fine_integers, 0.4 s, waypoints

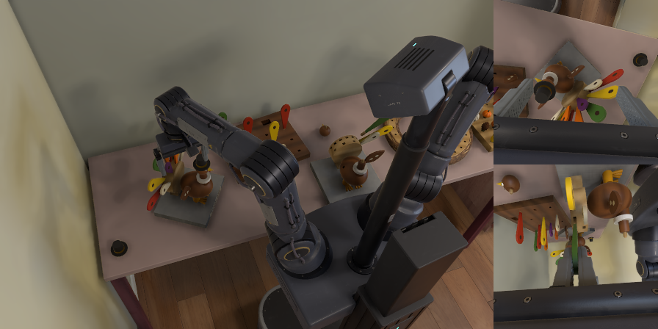R 331 -323 236, 13 82 -56, -99 15 0, 6. L 344 380 340, 0 0 -100, 0 100 0, 110. Base. Camera -413 538 1318, 55 -25 -79, -42 -91 0
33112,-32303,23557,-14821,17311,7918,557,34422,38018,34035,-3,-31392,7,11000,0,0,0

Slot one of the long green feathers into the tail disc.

33180,-31713,23098,-14848,17337,7906,0,34407,38039,34033,-3,-31404,10,11000,-8,-5,1
